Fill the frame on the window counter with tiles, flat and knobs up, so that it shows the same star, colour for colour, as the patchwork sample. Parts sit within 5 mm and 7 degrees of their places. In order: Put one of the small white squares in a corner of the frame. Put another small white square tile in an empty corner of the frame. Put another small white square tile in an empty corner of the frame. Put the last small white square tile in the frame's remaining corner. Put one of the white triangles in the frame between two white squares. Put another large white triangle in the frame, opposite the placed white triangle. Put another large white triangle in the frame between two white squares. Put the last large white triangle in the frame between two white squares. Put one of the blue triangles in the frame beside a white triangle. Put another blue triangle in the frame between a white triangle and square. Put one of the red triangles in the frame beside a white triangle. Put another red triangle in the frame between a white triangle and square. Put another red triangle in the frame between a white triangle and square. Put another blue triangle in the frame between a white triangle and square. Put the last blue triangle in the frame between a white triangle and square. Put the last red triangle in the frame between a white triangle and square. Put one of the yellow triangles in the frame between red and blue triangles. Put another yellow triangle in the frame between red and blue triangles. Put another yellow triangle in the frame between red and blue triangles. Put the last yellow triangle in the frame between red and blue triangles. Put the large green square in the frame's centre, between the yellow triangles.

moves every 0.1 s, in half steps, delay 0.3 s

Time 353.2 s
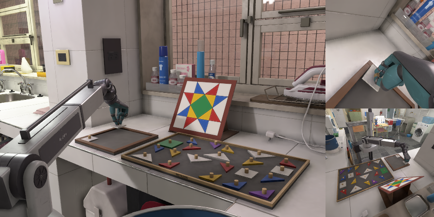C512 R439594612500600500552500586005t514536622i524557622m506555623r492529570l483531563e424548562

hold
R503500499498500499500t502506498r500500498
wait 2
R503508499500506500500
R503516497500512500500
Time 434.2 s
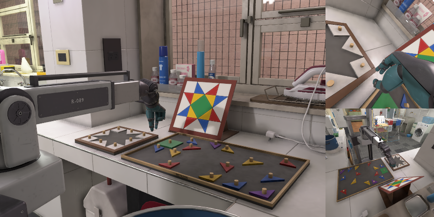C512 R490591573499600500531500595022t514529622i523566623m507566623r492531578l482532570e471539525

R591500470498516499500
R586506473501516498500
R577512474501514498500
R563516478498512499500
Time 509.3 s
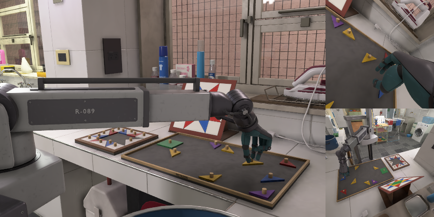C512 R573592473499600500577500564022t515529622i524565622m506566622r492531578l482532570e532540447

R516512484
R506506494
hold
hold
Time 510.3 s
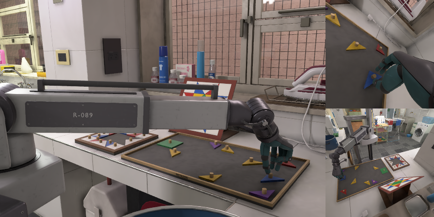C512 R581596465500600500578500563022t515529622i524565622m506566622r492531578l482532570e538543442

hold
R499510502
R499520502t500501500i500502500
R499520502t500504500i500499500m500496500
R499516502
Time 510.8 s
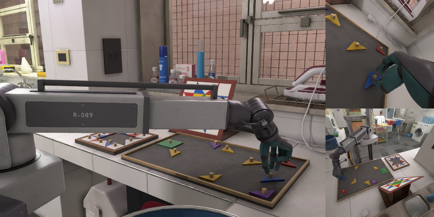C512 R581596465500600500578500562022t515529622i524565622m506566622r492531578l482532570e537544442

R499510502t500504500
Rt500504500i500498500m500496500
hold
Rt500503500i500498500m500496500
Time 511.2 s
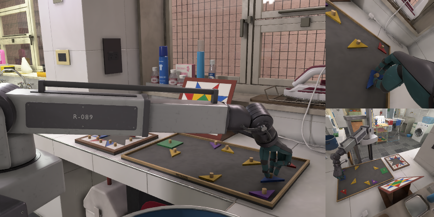C512 R581600465500600500578500563017t515532622i524565622m506563622r492531578l482532570e537547442

Rt500503500i500498500m500496500
Rt500503500m500496500
Rt500504500i500498500m500496500
Rt500504500m500502500
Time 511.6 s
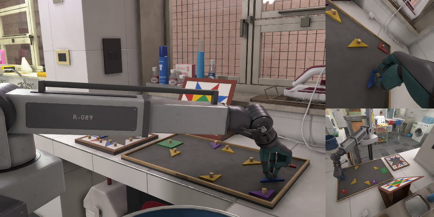C512 R581600465500600500578500563010t515536622i524563622m506559622r492531578l482532570e537547442

Rt500499500i500498500
Rt500503498i499500500m500498499r500500499l501500500
R499498502t500504498r500499496l501500497
R499482502l501499496
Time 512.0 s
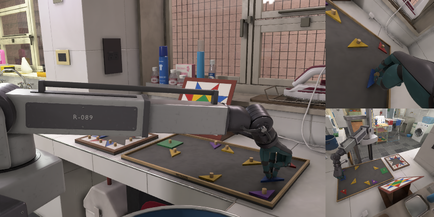C512 R581600465500600500578500562006t515538622i524562623m506557623r492531578l482532570e537547442

R499466502i500499500r500499496
R496460505i500498500r500499496l501499497
R493460510r500499496
R479470521
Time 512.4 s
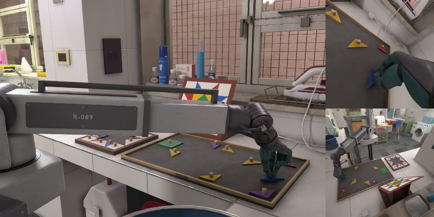C512 R581597465500600500578500562005t515539621i523562623m506556622r492530575l482532567e537544442

R464482535
R451490550
R440498559
R431500566
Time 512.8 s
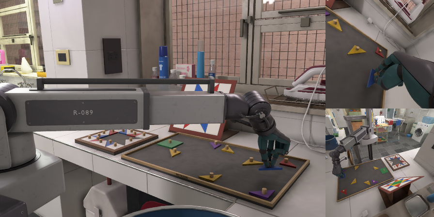C512 R577590468500600500578500562005t515539621i524562623m506556622r492529572l482531564e533538445

R425500571499502502500
R425500573
R425500573
R425502573500500500500
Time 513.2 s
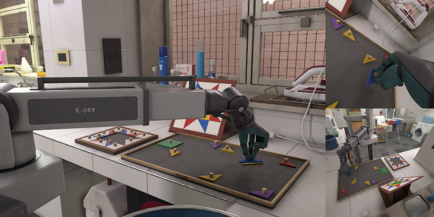C512 R563589481500600500578500562004t515539621i524562623m506555622r492529572l482531564e518538457

R425502573
R423500572
R423500572
R425500573
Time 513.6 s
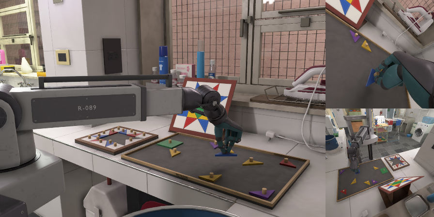C512 R546589497500600500579500561004t515539621i524562623m506555622r492529572l482531564e502538470

R425500573
R425500571502502501500t501502500m500498500r500500498l501501500
R425500571
R425500571
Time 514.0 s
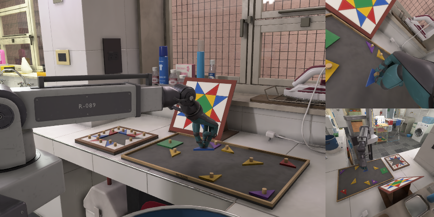C512 R529589513500600500579500561004t515539621i524562623m506555622r492529572l482531564e487538482

R425502571499500502500t501504499i500497500
R425502573
R425500573
R425500571
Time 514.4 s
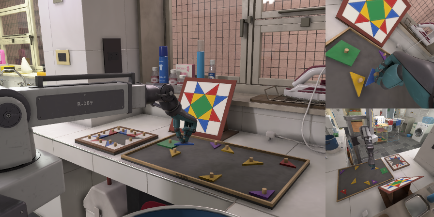C512 R512589529501600500580500560004t515539622i524562623m506554622r492529571l483531563e473538494

R425500571
R425500571502502501500
R425500571
R425500571
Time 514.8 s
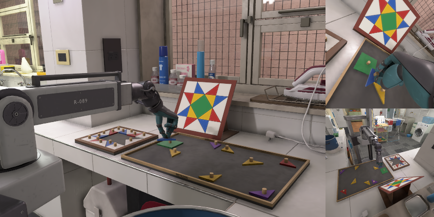C512 R495589545500600499580500560003t515539622i524562623m506553622r492529571l483531563e459538508

R427502572499500502500
R433504565
R440508559
R449512549
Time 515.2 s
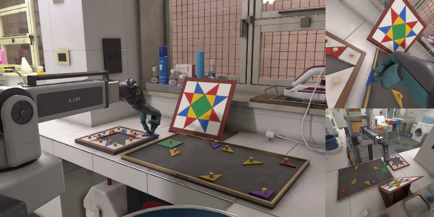C512 R478589561501600500580499559003t515539622i524562623m506553622r492529571l483531563e445538521

R461514536
R476512524
R484510516
hold
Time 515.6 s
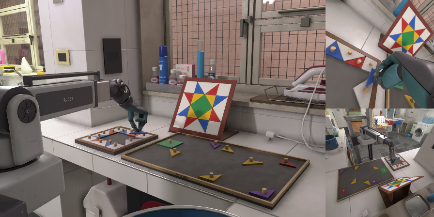C512 R465591573500600500581500559003t515539622i524562623m506553622r492529571l483531563e436540531

R499502502
hold
hold
hold
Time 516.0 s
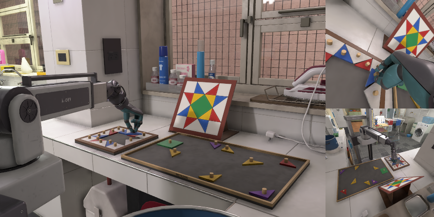C512 R462593576500600500580500559003t515539622i524562623m506553622r492529571l483531563e434541533

hold
R504500499
hold
R503500499
hold
R502500501500502500500
hold
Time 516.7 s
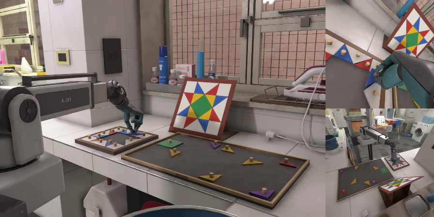C512 R462593575500600500580500559003t515539622i524562623m506553622r492529571l483531563e435541533

R503506499500494500500
R505514497500484500500
R505518497500482500500
R503516499
R502514501
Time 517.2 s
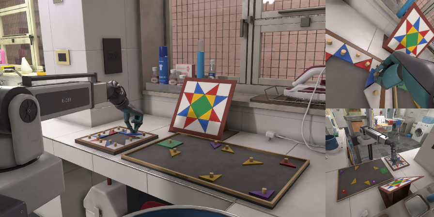C512 R462594575500600500579500562003t515539622i524562623m506553622r492529571l483531563e435542532

R502514501
R503512499
R504508499
R506504502
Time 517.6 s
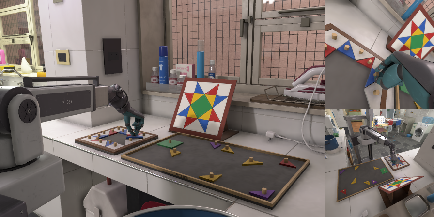C512 R463598575500600500575500566003t515539622i524562623m506553622r492529571l483531563e436545531

R506504502
Rt501502500i499498500r500500499
Rt500501500i500501500r500500501
Rt500499500m500501500r499500500
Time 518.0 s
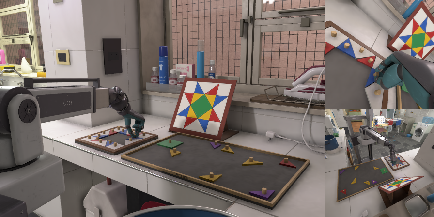C512 R463599575500600500575500566003t515539622i524562623m506553622r492529571l483531563e437546531

Rr500500499
Rt500499500i500501500m500502500r500500499
Rt500498500i500502500m500502500
Rt500495500i500505500m500506500l500500501
Rt500493500i500505500m500509501r499501503l500500502
Ri500502500m500508501l500500504
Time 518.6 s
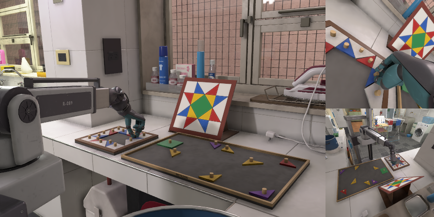C512 R463600575500600500575500566007t515537622i524564623m506555622r492530571l483531564e437546531

Ri500499500r499501503l500500504
Ri499498500r500501503l500500504
Ri499498500r500501503l500501502
Rl500501502
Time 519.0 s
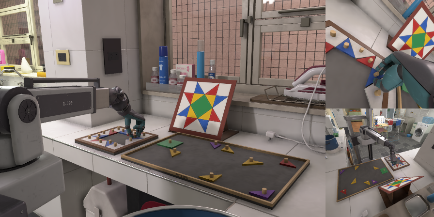C512 R463600575500600500575500566020t515531622i524567623m506564623r491530575l482531567e437546531

Ri500499500l500501502
hold
hold
R502486501t500498500i500501500m500502500
R503472499
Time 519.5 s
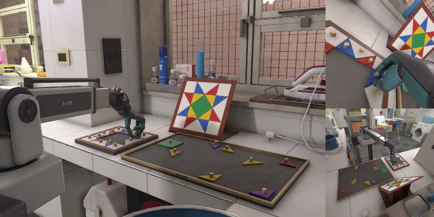C512 R463600575500600500575500566019t515531622i523565623m506565623r491532578l482532570e437546531

R505468497t500499500m500501500
R512470495
R527478487
R543486478500502500500
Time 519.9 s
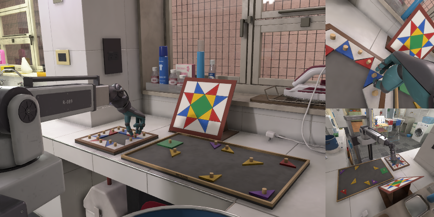C512 R464595575500600500575500566022t515529622i523566623m506566623r491532578l482532570e437542531

R561494467500504500500
R576498459500506500500
R586500454500506500500
R591502449500506500500
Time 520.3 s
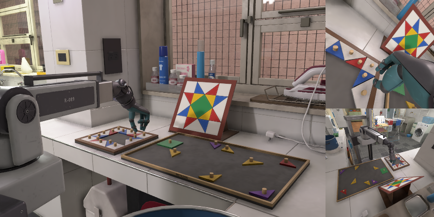C512 R472591570500600500576500565022t515529622i523566623m506566623r491532578l482532570e444539527

R594502448500506500500
R591500449498506499500
R591500449498506499500
R593500450501506498500
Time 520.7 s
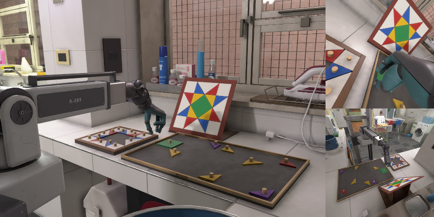C512 R492591559499600500579500562022t515529622i523566623m506566623r491532578l482532570e460539518

R593500450501506498500
R591500449498506499500
R591500449498506499500
R591500451501506498500
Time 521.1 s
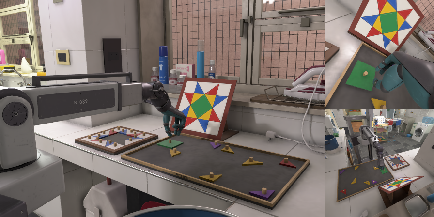C512 R513591547499600500581500558022t515529622i523566623m506566623r491532578l482532570e476539510

R591500451501506498500
R591500449498508499500
R593500450498508499500
R593500450501506498500
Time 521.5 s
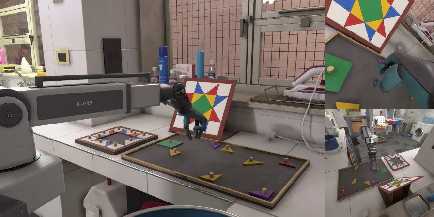C512 R533591536500600500584500555022t515529622i523566623m506566623r491532578l482532570e493539502

R591500449501506498500
R591500449499506497500
R591500451498506499500
R591500451500506500500
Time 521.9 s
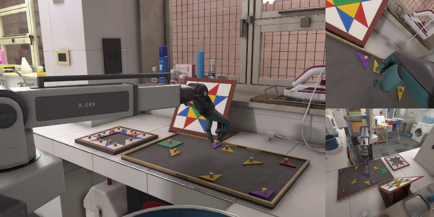C512 R553591524499600500586500550022t515529622i523566623m506566623r491532578l482532570e511539494

R591498449501506498500
R591498449499506497500
R591500451499506497500
R588502452500506500500
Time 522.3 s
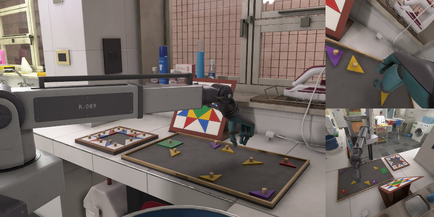C512 R574591513499600500588500547022t515529622i523566623m506566623r491532578l482532570e529539486

R583506455500506500500
R576510459499506497500
R561514467
R546516475501504498500
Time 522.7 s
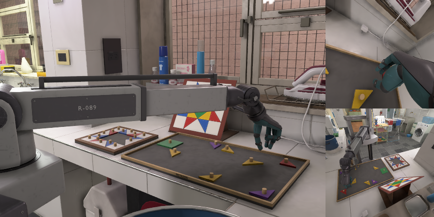C512 R594592502499600500590501543022t515529622i523566623m506566623r491532578l482532570e548540478

R531516482
R518512489
R508506496
hold
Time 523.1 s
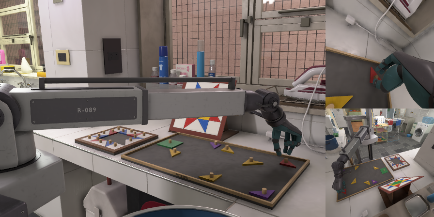C512 R605595495500600500592500540022t515529622i523566623m506566623r491532578l482532570e558543473

R499500502
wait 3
R499498504
R497498503
hold
hold
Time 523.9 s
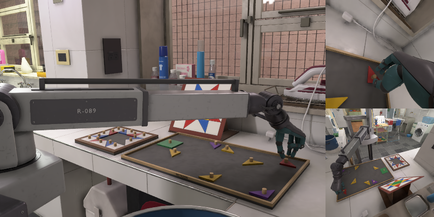C512 R606596494500600500592500540022t515529622i523566623m506566623r491532578l482532570e558544473

R499500502
hold
R499506502
R498514499
R498518499t500504500i500495500m500496500
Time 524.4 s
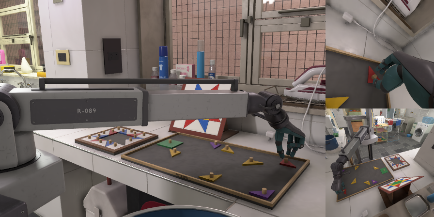C512 R606596495500600500592500540022t515529622i523566623m506566623r491532578l482532570e558544473

R499518502t500506500i500494499m500495500
R499512502t500506500i500494499m500494500
Rt500505500m500494500
Rt500504500m500494500
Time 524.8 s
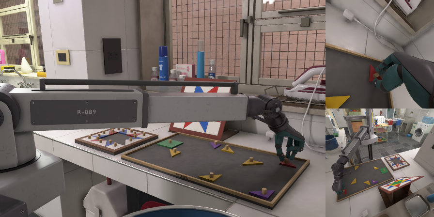C512 R605600494500600500592500540015t515532622i524562623m506563623r491532578l482532570e558547473

Rt500505500m500494500
Rt500500499i500499500m500499500
Rm500500499
Ri500502500
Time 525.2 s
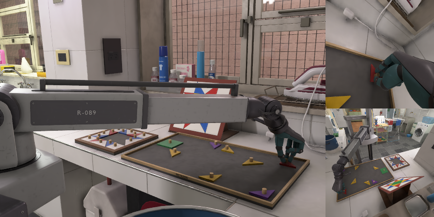C512 R605600494500600500592500540007t515536623i524560622m506557624r491532578l482532570e558547473

Rt501507498i500501500m500495498r500499498l501500499
Rr500499496l501500497
Rl501499496
Rt500504499i499497499r500499496l501499496
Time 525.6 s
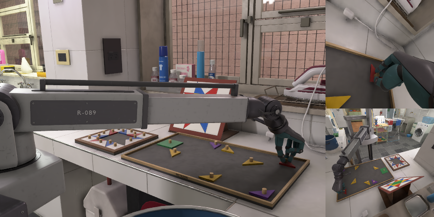C512 R605600494500600500592500540007t515537622i524561622m506556623r491531578l482532570e558547473

R499492502m500499500r500499496
R499474502r500499496l501500498
R497462501
R492458504
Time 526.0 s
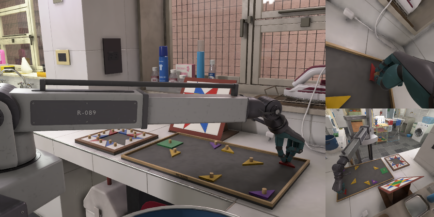C512 R605599494500600500592500540004t516539621i524562622m506553622r492530573l482531565e558547473

R480466510
R464476516
R446486525
R427496534
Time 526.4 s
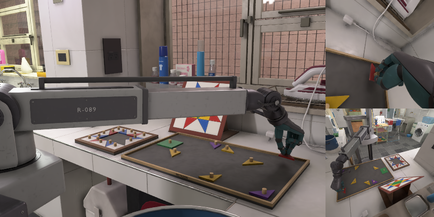C512 R603591495500600500592500540004t515539621i524561622m506553622r492530572l483531564e556540473

R413500538499498502500
R403500541
R400500544500498500500
R400502544
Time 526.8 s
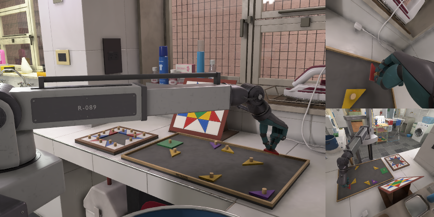C512 R588590502500600500591500541004t515539621i524561622m506553622r492530572l483531564e541538478

R400500544499498502500
R400500544t499503499i500498500r500500498
R400500544499498502500
R400500544i499496499
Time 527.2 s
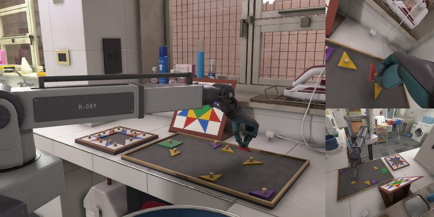C512 R565590511501600500591499542004t515539621i524561622m506553622r492530572l483531564e520538485

R400500544499498502500
R400502544
R400502544500498500500i500498500
R401500542
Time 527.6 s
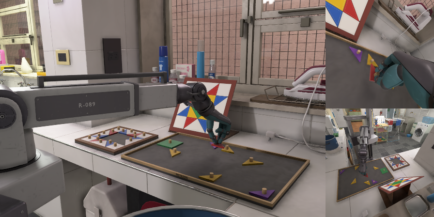C512 R543589521500600500590500543004t515539621i523561622m506554623r492530571l483531563e499538492

R401500542501498503500
R402500545
R402500545499498502500
R401500542499496502500
